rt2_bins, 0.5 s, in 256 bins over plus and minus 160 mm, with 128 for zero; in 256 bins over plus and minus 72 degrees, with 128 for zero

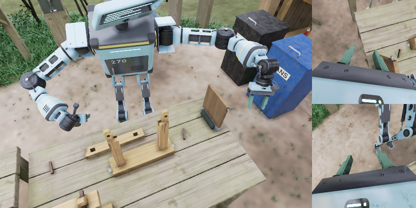R 303 -328 70, -71 8 -70, 11 99 0, 71. L 560 628 289, 41 -11 -91, -26 -97 0, 56. Base. Camera 1087 34 1071, -62 9 -78, 16 99 -1

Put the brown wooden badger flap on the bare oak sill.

0 128 128 128 128 128 128 91 128 128 128 128 128 128 126 145 83 135
